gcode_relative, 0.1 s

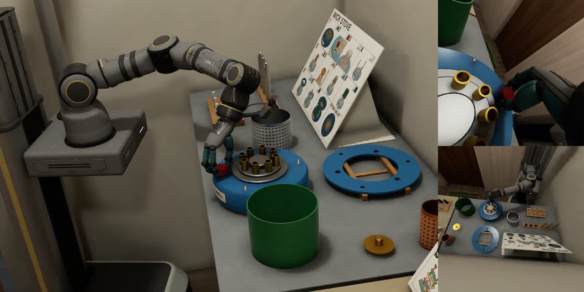R 480 -249 77, 0 0 -100, -66 -75 0, 23, tips 12 22 105, 20 57 106, 5 57 105. Base. Camera 693 -1377 734, -16 87 -46, 99 13 -10

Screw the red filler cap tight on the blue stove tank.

G91 G1 X-0.2 Y-0.5 Z-0.5 A-0.1 B-0.2 C2.5 S9.8
M100 (thumb) -0.9 -3.2 0.1
M100 (index) 0.9 2.3 0.2
M100 (middle) 0.0 1.2 -0.7
